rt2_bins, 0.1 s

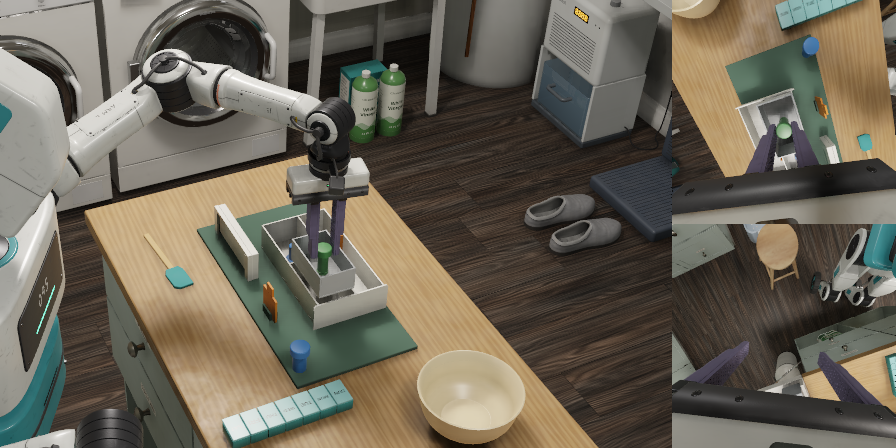R 360 -463 272, 0 0 -100, 0 100 0, 128. L 528 332 134, 0 0 -100, -94 -34 0, 27. Base. Camera 571 -1143 1362, -1 78 -62, 100 5 5

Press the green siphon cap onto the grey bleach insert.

0 128 128 128 128 128 128 0 128 128 127 128 128 128 254 128 128 128
